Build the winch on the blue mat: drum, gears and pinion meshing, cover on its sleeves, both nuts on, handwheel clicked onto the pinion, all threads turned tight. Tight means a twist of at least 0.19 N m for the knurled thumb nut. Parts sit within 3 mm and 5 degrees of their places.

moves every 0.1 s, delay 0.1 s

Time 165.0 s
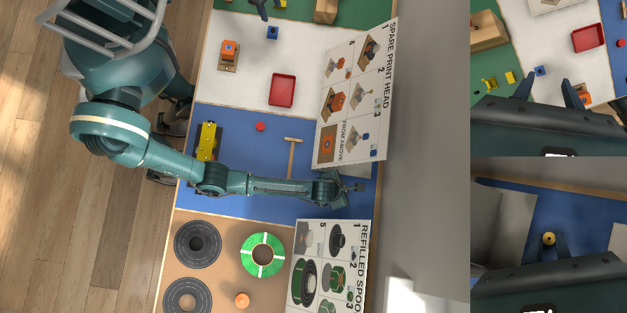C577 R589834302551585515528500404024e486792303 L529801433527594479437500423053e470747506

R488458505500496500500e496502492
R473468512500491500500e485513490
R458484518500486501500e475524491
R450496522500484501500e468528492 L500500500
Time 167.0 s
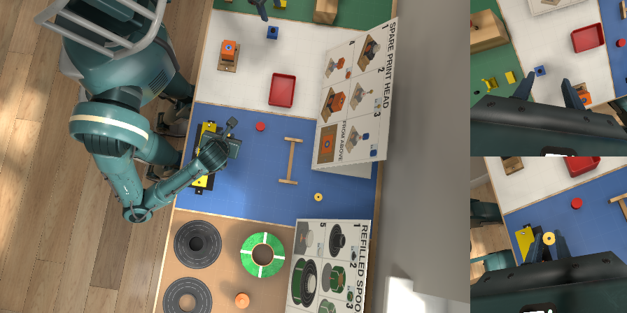C577 R494819342515585550596499473024e431814286 L529801433527594479437500423053e470747506

R493502504
hold
R499501500
hold
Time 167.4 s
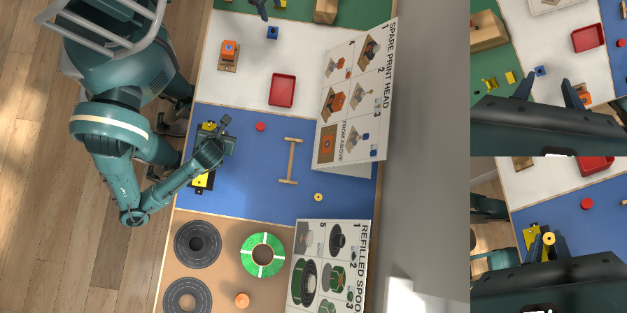C577 R491820344512585551597500477024e429813284 L529800433527594479437500423053e470747506

hold
hold
B499497500
B498491500
B496485500
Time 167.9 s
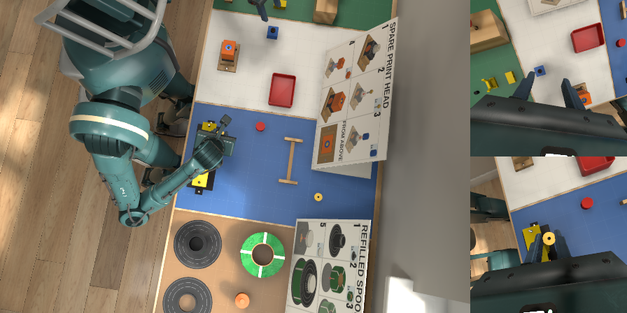C577 R491820343512585551597500477024e429813283 L529801433527594479437500423053e470747506

B495479500
R500499500 B493474500
B492470500
B492467500
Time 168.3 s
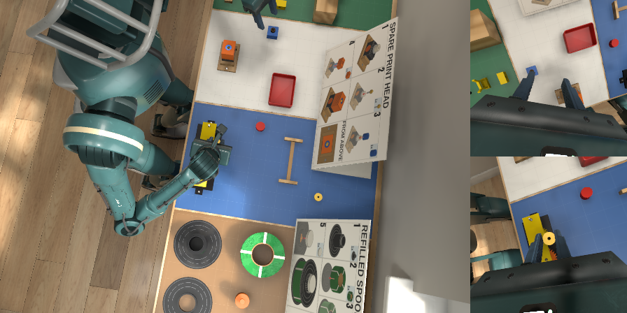C577 R487820335512585551597500477024e425813275 L526801425527594479437500423053e467747498

B492465501
B491464501
B491465500
B491466500
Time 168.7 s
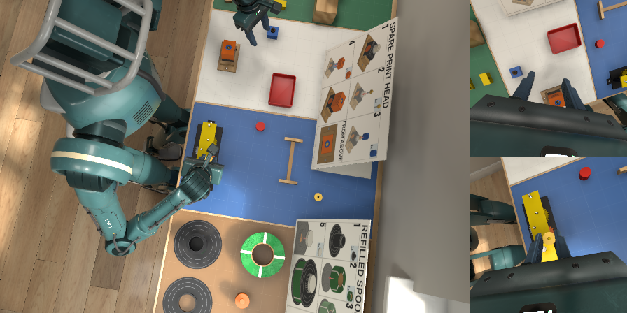C577 R481820321512585552597500477024e420813261 L520801411527594479437500422053e461747484

B492469500
B493473500
B494477500
B495482500
